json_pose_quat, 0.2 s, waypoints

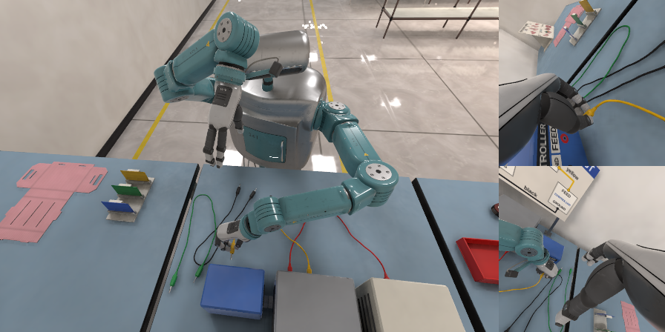R 495 45 1189, 0 0 -100, 100 0 0, 96, tips 15 -12 123, 21 106 124, 4 106 125. L 611 82 878, 13 4 -99, -31 95 0, 7, tips 15 -36 124, 21 -59 125, 5 -59 125. Base. Camera 808 256 1556, -57 -29 -77, -42 91 -4
{"right": {"position": [0.495, 0.045, 1.189], "rotation": [0.001, -0.707, -0.707, 0.000], "gripper": 0.096, "thumb": [0.015, -0.012, 0.123], "index": [0.021, 0.106, 0.124], "middle": [0.004, 0.106, 0.125]}, "left": {"position": [0.611, 0.082, 0.878], "rotation": [0.068, -0.157, 0.985, 0.012], "gripper": 0.007, "thumb": [0.015, -0.036, 0.124], "index": [0.021, -0.059, 0.125], "middle": [0.005, -0.059, 0.125]}, "base": [0.000, 0.000, 0.000]}

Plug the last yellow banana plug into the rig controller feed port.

{"right": {"position": [0.494, 0.045, 1.189]}, "left": {"position": [0.610, 0.100, 0.878], "rotation": [0.068, -0.172, 0.983, 0.012], "gripper": 0.000, "thumb": [0.017, -0.058, 0.116], "index": [0.020, -0.044, 0.119], "middle": [0.005, -0.051, 0.122]}, "base": [-0.001, -0.002, -0.020]}
